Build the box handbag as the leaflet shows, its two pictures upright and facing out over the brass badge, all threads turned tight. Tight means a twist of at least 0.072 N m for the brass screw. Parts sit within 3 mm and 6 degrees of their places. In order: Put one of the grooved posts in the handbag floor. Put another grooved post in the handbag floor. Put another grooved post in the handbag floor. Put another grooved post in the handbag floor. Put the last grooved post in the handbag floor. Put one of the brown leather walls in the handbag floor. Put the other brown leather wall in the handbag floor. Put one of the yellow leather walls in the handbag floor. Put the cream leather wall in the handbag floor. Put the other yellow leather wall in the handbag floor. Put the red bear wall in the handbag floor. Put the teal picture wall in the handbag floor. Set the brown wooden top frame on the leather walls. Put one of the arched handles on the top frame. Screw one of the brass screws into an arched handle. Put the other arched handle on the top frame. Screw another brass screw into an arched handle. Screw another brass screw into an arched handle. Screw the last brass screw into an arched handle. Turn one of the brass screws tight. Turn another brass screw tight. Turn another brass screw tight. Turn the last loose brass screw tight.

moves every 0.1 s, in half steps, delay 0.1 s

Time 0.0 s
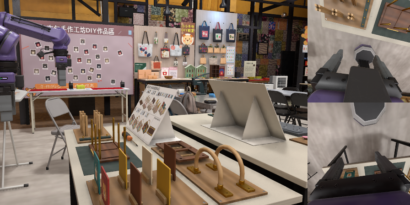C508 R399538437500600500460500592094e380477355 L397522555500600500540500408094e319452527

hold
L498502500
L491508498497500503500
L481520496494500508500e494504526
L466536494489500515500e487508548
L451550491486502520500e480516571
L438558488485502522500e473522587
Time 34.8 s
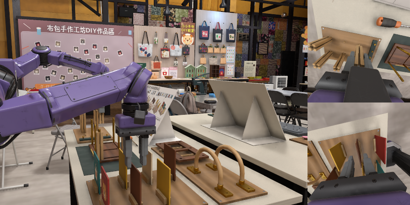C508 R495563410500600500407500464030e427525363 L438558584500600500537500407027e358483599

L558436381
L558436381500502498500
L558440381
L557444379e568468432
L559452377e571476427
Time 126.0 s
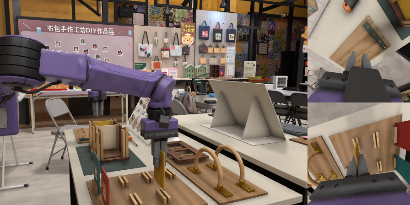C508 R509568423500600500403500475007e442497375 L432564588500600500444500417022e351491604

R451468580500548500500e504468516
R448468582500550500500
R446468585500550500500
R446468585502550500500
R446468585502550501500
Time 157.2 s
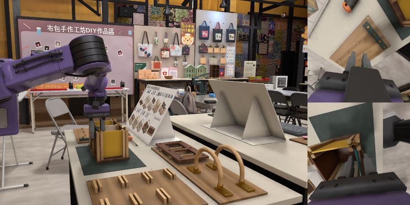C508 R450568501501600499407500464030e462490421 L432565588500600500444500417022e351491604

R504450501500502500500
R511468503502506500500
R519482504502510500500
R526488504504514499500
R540486505506520499500
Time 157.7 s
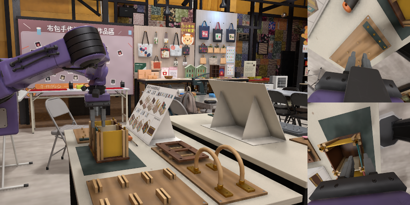C508 R452559502501600500406501467030e461487420 L432565588500600500444500417022e351491604

R555482507507528496503
R566480509507532496500e499500488
R570482508507534496500
R570486510509536496500
R575490511511540495500
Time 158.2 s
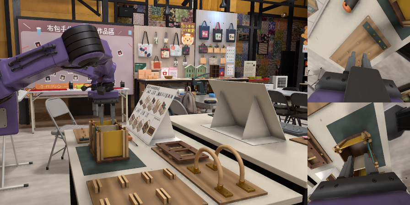C508 R463556503503600504401504486033e461487418 L432564588500600500444500417022e351490604

R581492511513544493500
R587496512513546493503e502508500
R589500511511542495500
R587506512509538496500
R577508510509534496500
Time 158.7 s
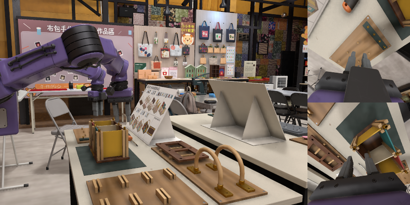C508 R479555505509599510401507515036e461488418 L432565588500600500444500417022e351491604

R566512509509534496500
R566516509511538495500
R572522509511542493500e507516513
R585528510513546493500
R591532511513548493500
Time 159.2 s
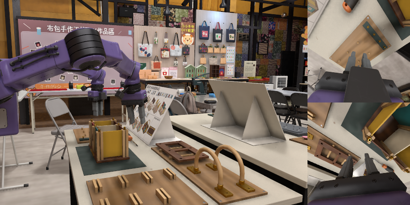C508 R493558507515598514409508541036e462490421 L432564588500600500444500417022e351491604

R595536512513548493500 L500500500
R595536512513548493503
R595536512513548493500e509530537
R597536510515550492500
R597538510515550492500
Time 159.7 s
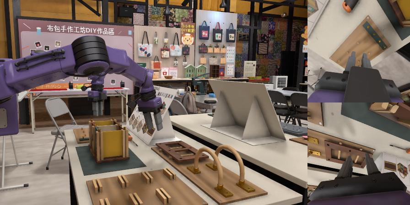C508 R512565510523596515428507569039e464495428 L432564588500600500444500417022e351491604

R597538510515550492500
R589534510513546493500
R580528509511540495500
R562524508509534496500
R547518505509530496500
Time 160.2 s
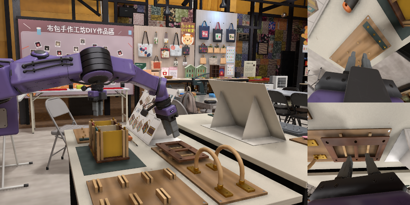C508 R530572511532594514453502588039e464501438 L432564588500600500444500417022e351491604

R534520504
R525524502503512497500
R519526502
R511524502
R506516501
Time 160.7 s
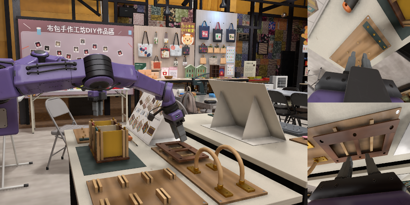C508 R536576512535593513464500593039e464505443 L432564588500600500444500417022e351491604

R502510501
hold
R500502500
hold
hold
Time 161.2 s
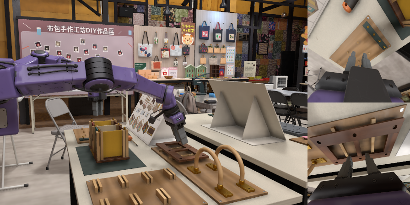C508 R537578512535593514464500593039e464506444 L432564588500600500444500417022e351491604

R496504499
R492510500500502500500e502508493
R490526500
R494542499
R496550501
R498550500
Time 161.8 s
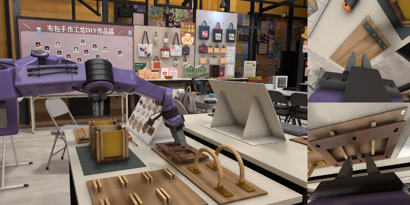C508 R536582512535593513465500594039e464509443 L432564588500600500444500417022e351491604

R499540502
R500526500
R500516500
hold
hold
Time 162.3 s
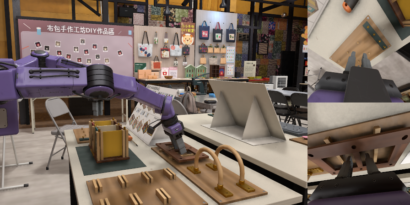C508 R536589512535593513465500593039e464512445 L432564588500600500444500417022e351491604

R500500500500500500461
hold
hold
hold
hold
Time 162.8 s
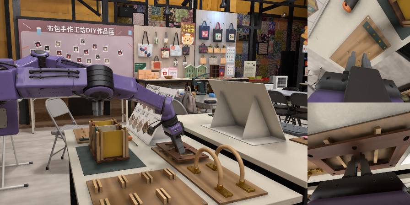C508 R536589512535593513464500593015e464512445 L432564588500600500444500417022e351491604

hold
R500490500
R498476499
R492452500
R484430500
R469406501e500438465
R457388502e496428458
